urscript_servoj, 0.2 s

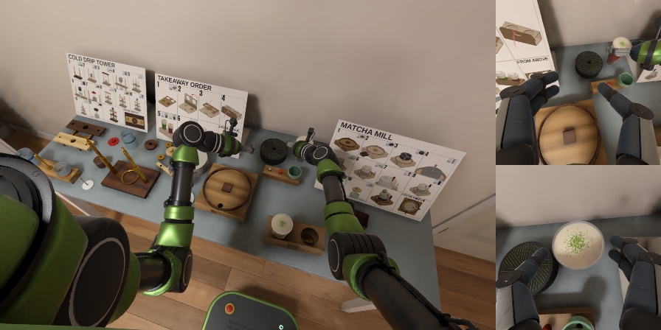R joints -14 30 50 52 -38 56, 783 -17 107, 74 0 -67, 0 -100 0, 91, tips 0 -55 145, 12 54 147, -12 54 147. L joints 13 6 107 57 -91 57, 622 202 239, 71 -19 -67, -26 -97 0, 57, tips 0 38 145, 12 -37 147, -12 -36 147. Torso joints 696. Base. Camera 102 22 910, 53 16 -83, 29 -96 0
servoj([-0.2431, 0.5249, 0.8764, 0.9018, -0.6716, 0.9760]) # right
rq_move(70) # right
set_thumb([0.000, -0.055, 0.145]) # right
set_index([0.012, 0.054, 0.147]) # right
set_middle([-0.012, 0.054, 0.147]) # right
servoj([0.2268, 0.1099, 1.8674, 0.9880, -1.5912, 0.9913]) # left
rq_move(139) # left
set_thumb([0.000, 0.038, 0.145]) # left
set_index([0.012, -0.037, 0.147]) # left
set_middle([-0.012, -0.036, 0.147]) # left
set_torso([0.696])
set_base([0.000, 0.000, 0.0000])

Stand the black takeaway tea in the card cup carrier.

servoj([-0.2401, 0.5648, 0.7882, 0.9524, -0.6456, 0.9107]) # right
rq_move(69) # right
rq_move(138) # left
set_middle([-0.012, -0.037, 0.147]) # left
set_base([0.000, 0.000, 0.0002])
